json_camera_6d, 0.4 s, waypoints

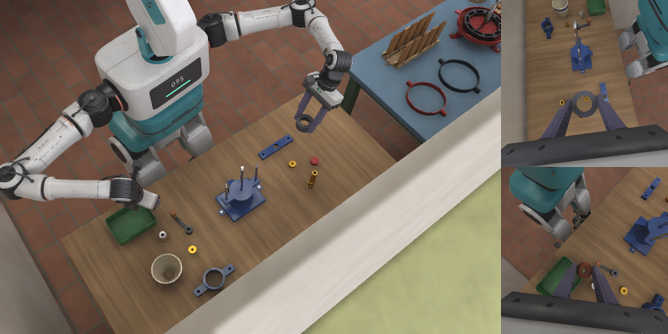R -331 110 1521, 9 18 98, 93 33 -15, 38. L 182 -149 1542, -31 63 71, -60 -71 36, 58. Base. Camera 1546, 4 -49 -87
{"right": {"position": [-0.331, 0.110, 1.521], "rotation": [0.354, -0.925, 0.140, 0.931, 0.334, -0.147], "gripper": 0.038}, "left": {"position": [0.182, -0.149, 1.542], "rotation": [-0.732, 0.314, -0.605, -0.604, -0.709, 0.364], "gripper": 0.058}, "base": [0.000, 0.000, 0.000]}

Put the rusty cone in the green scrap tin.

{"right": {"position": [-0.419, 0.161, 1.565], "rotation": [0.230, -0.960, 0.161, 0.972, 0.220, -0.076], "gripper": 0.028}, "left": {"position": [0.182, -0.150, 1.542], "rotation": [-0.732, 0.314, -0.604, -0.604, -0.709, 0.363], "gripper": 0.048}, "base": [0.000, 0.000, 0.000]}
